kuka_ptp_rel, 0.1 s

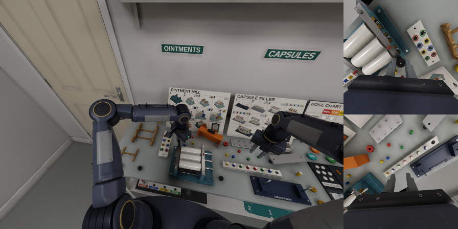R joints -2 13 -17 103 -18 61 24, 410 -340 174, 0 0 -100, -50 -87 0, 30. L joints 14 57 62 98 -65 81 -150, 444 38 119, 0 0 -100, 65 76 0, 24. Torso joints 589. Base. Camera 54 14 708, 71 13 -69, 18 -98 0

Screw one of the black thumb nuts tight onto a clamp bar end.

L: PTP_REL {A1 0.01, A2 0.05, A3 0.06, A4 0.00, A5 -0.06, A6 0.07, A7 -1.18}
L: GRIP(38.6)
